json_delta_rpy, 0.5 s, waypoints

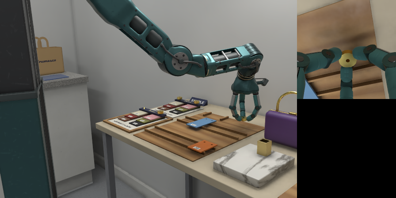R 619 67 852, 0 0 -100, -42 -91 0, 20, tips 0 -17 151, 16 9 152, -17 10 152. Base. Camera 4 -830 1193, 26 93 -24, 96 -28 -4

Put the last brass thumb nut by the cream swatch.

{"arm": {"position": {"x": -124.7, "y": 150.7, "z": 13.6}, "rotation": {"roll": -0.1, "pitch": 0.4, "yaw": 7.3}, "grip": 0.04, "thumb": {"thumb_x": 0.0, "thumb_y": 6.7, "thumb_z": -2.8}, "index": {"index_x": -9.8, "index_y": -5.9, "index_z": -4.5}, "middle": {"middle_x": 11.2, "middle_y": -6.0, "middle_z": -5.4}}, "base": {"forward": 0.1, "left": 0.0, "turn_left": 0.0}}
